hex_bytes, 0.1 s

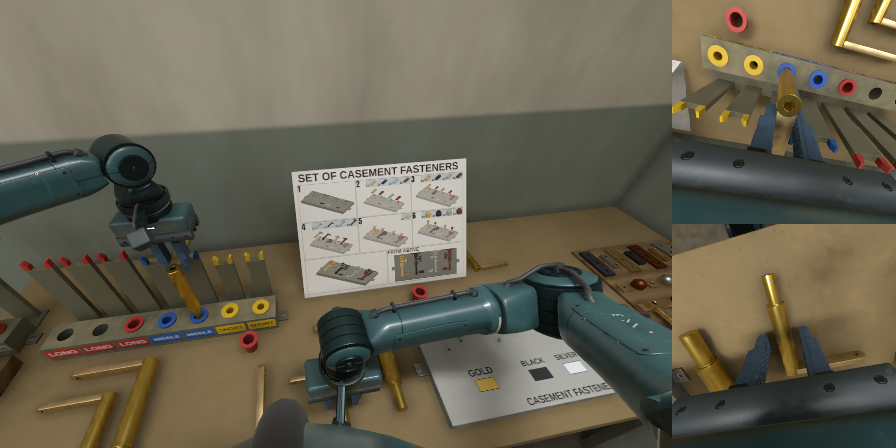R 10 548 180, 0 100 -1, -99 0 -16, 35. L -292 385 349, 0 100 0, -99 0 -16, 20. Base. Camera 570, 0 64 77, 100 0 0

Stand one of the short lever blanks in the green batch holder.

8027F6810800800800FF280A80480C800800800FFE800800800
